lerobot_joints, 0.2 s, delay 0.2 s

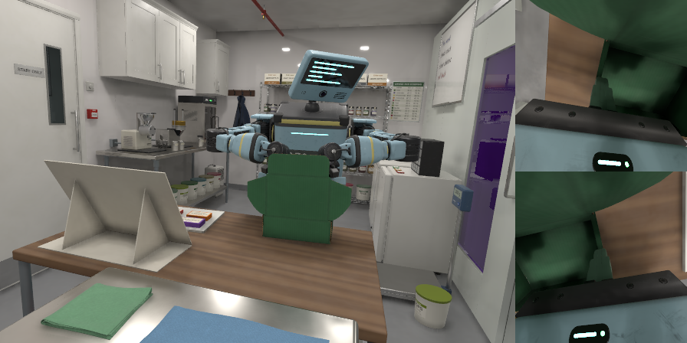R joints 103 27 -91 100 71 -88 76, 511 -108 954, 22 -8 -97, -5 -100 7, 0. L joints 106 27 -93 98 74 -87 69, 522 113 963, 21 8 -97, -4 -99 -9, 0. Torso joints 466. Base. Camera 1628 86 1280, -96 -21 -17, -22 97 4
{"right_j1.pos": 103.4, "right_j2.pos": 27.0, "right_j3.pos": -91.5, "right_j4.pos": 100.2, "right_j5.pos": 71.2, "right_j6.pos": -88.0, "right_j7.pos": 76.2, "right_grip.pos": 0, "left_j1.pos": 106.3, "left_j2.pos": 26.8, "left_j3.pos": -93.5, "left_j4.pos": 97.7, "left_j5.pos": 74.2, "left_j6.pos": -86.6, "left_j7.pos": 69.0, "left_grip.pos": 0, "t1.pos": 466.0, "forward.pos": 0.0, "left.pos": 0.0, "turn_left.pos": 0.0}

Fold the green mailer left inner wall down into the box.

{"right_j1.pos": 102.8, "right_j2.pos": 27.1, "right_j3.pos": -92.1, "right_j4.pos": 99.5, "right_j5.pos": 70.8, "right_j6.pos": -87.5, "right_j7.pos": 75.7, "right_grip.pos": 0, "left_j1.pos": 104.3, "left_j2.pos": 26.2, "left_j3.pos": -94.3, "left_j4.pos": 96.4, "left_j5.pos": 72.3, "left_j6.pos": -85.0, "left_j7.pos": 68.9, "left_grip.pos": 0, "t1.pos": 465.2, "forward.pos": -0.2, "left.pos": 0.0, "turn_left.pos": 0.0}
